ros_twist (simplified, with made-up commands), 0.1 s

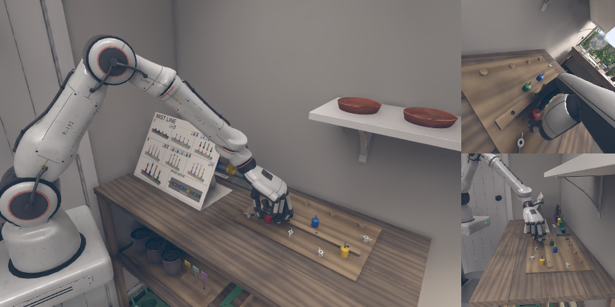R 690 -138 39, 0 0 -100, 62 -78 0, 35, tips 22 39 177, 34 94 178, 9 95 177, -14 57 94, -30 56 85. Base. Camera 110 -727 639, 52 74 -41, 82 -57 2

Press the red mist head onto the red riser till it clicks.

twist: {linear: {x: 0.000, y: 0.000, z: 0.000}, angular: {x: 0.00, y: 0.00, z: 0.00}}
gripper: {position: 0.027}
thumb: {thumb_x: 0.000, thumb_y: 0.020, thumb_z: 0.000}
index: {index_x: 0.000, index_y: -0.030, index_z: 0.000}
middle: {middle_x: 0.000, middle_y: -0.020, middle_z: 0.000}
ring: {ring_x: 0.000, ring_y: 0.000, ring_z: 0.000}
little: {little_x: 0.000, little_y: 0.000, little_z: 0.000}
cmd_vel: {linear: {x: 0.000, y: 0.000}, angular: {z: 0.00}}
